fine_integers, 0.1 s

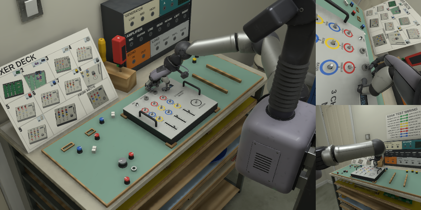R 567 -260 48, 0 0 -100, 82 57 0, 18, tips 14 19 90, 14 61 92, 5 36 62, -8 34 55. Base. Camera -80 752 970, 42 -65 -64, -84 -54 0
56739,-26023,4826,-14472,-27846,39,1770,1375,1856,9022,1388,6129,9165,544,3643,6205,-841,3383,5507,0,0,0

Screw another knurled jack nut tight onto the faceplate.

58672,-24760,4811,-14491,-27855,48,1696,1430,1872,9038,1331,5962,9174,546,3644,6216,-839,3382,5517,-5,-15,-3
